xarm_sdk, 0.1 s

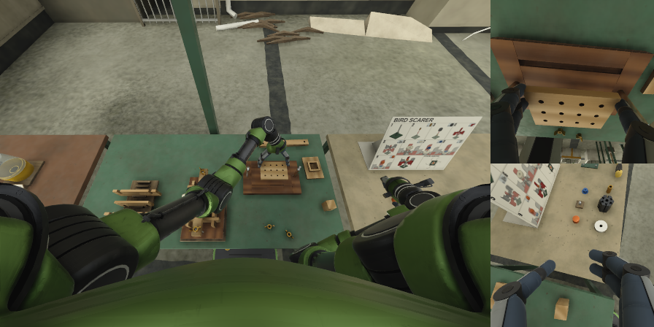R 303 -560 242, 16 -50 -85, -95 -31 0, 50, tips 0 -34 146, 12 33 147, -12 33 147. L 508 -145 101, -28 0 -96, 0 -100 0, 126, tips 0 73 145, 12 -74 146, -12 -73 146. Base. Head 0 62. Camera 98 -2 875, 47 0 -88, 0 -100 0
right.set_servo_cartesian([303.0, -560.2, 241.7, 179.9, -31.9, -71.9])
right.set_gripper_position(335)
right.move_thumb(0.0, -33.8, 145.5)
right.move_index(11.5, 33.0, 146.6)
right.move_middle(-11.5, 33.0, 146.6)
left.set_servo_cartesian([508.0, -144.8, 101.1, 179.7, 16.5, 0.0])
left.set_gripper_position(850)
left.move_thumb(0.0, 73.1, 145.2)
left.move_index(11.5, -73.5, 145.8)
left.move_middle(-11.5, -72.7, 146.2)
base.move(0.0, 0.0, 0.0)
head.move(0.1, 61.9)

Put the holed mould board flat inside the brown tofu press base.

right.set_servo_cartesian([302.7, -559.8, 242.0, 179.9, -31.9, -71.9])
right.set_gripper_position(339)
right.move_thumb(0.0, -34.3, 145.1)
right.move_index(11.5, 33.4, 146.3)
right.move_middle(-11.5, 33.4, 146.3)
left.set_servo_cartesian([507.1, -143.9, 58.2, 179.7, 16.2, 0.0])
left.set_gripper_position(770)
left.move_thumb(0.0, 49.8, 150.5)
left.move_index(11.5, -54.6, 150.8)
left.move_middle(-11.5, -53.3, 150.7)
base.move(0.1, -0.1, 0.0)
